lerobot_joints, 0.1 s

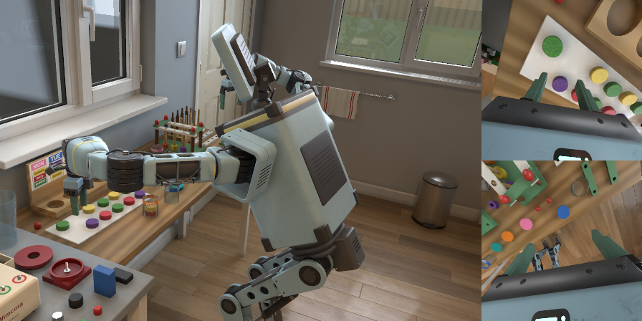R joints 156 62 -105 96 -73 103 -136, 493 -391 275, 0 0 -100, -18 -98 0, 110. L joints 130 63 -106 85 -86 82 -132, 545 453 78, -1 0 -100, 44 -90 -1, 55. Torso joints 337. Base. Camera -514 1306 832, 44 -81 -39, -86 -51 9
{"right_j1.pos": 155.8, "right_j2.pos": 62.3, "right_j3.pos": -105.0, "right_j4.pos": 96.3, "right_j5.pos": -73.1, "right_j6.pos": 103.4, "right_j7.pos": -135.7, "right_grip.pos": 100, "left_j1.pos": 130.5, "left_j2.pos": 63.0, "left_j3.pos": -106.0, "left_j4.pos": 85.4, "left_j5.pos": -85.5, "left_j6.pos": 82.4, "left_j7.pos": -132.4, "left_grip.pos": 50, "t1.pos": 336.6, "forward.pos": 0.0, "left.pos": 0.0, "turn_left.pos": 0.0}

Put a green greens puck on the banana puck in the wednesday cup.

{"right_j1.pos": 155.5, "right_j2.pos": 62.3, "right_j3.pos": -105.2, "right_j4.pos": 96.4, "right_j5.pos": -73.2, "right_j6.pos": 103.1, "right_j7.pos": -135.8, "right_grip.pos": 100, "left_j1.pos": 129.1, "left_j2.pos": 60.9, "left_j3.pos": -106.8, "left_j4.pos": 75.8, "left_j5.pos": -84.3, "left_j6.pos": 80.8, "left_j7.pos": -137.8, "left_grip.pos": 50, "t1.pos": 339.1, "forward.pos": 0.0, "left.pos": 0.0, "turn_left.pos": 0.0}
